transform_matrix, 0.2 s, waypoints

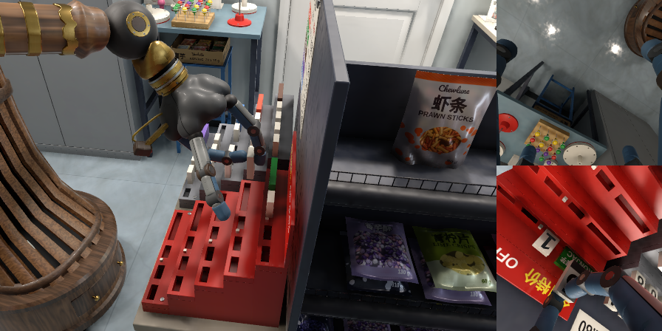R 879 -199 233, 59 12 -80, -19 98 0, 195, tips 0 -142 158, -10 0 161, 0 140 160, -31 0 184. L 426 613 404, 0 0 -100, 0 -100 0, 195, tips 0 110 179, 110 0 179, 0 -110 179, -110 0 179. Camera 1040 -727 665, -21 75 -62, 96 29 4
right matrix: -0.782 -0.191 0.593 0.879 -0.152 0.982 0.116 -0.199 -0.604 0.000 -0.797 0.233; gripper: 0.195; thumb: 0.000 -0.142 0.158; index: -0.010 0.000 0.161; middle: 0.000 0.140 0.160; ring: -0.031 0.000 0.184
left matrix: 1.000 0.000 -0.002 0.426 0.000 -1.000 0.000 0.613 -0.002 0.000 -1.000 0.404; gripper: 0.195; thumb: 0.000 0.110 0.179; index: 0.110 0.000 0.179; middle: 0.000 -0.110 0.179; ring: -0.110 0.000 0.179

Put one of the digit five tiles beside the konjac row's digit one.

right matrix: -0.782 -0.189 0.594 0.903 -0.151 0.982 0.113 -0.244 -0.605 -0.001 -0.796 0.244; index: -0.012 0.000 0.160; middle: 0.000 0.140 0.161; ring: -0.027 0.000 0.183
left matrix: 1.000 0.000 -0.001 0.426 0.000 -1.000 0.000 0.613 -0.001 0.000 -1.000 0.404
